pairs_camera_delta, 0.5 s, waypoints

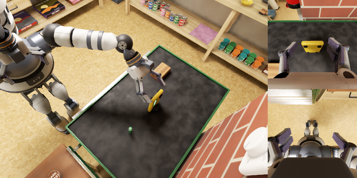R -384 -63 607, -5 50 87, -66 64 -40, 120. L 87 11 683, 54 77 33, -66 64 -40, 94. Camera 720, 5 -50 -87

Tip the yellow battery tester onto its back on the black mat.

R: position x=+0 y=+0 z=+0 rotation rx=+0.0 ry=+0.0 rz=+0.0 | L: position x=+9 y=+13 z=+5 rotation rx=-0.2 ry=+0.2 rz=-0.2 grip=-22
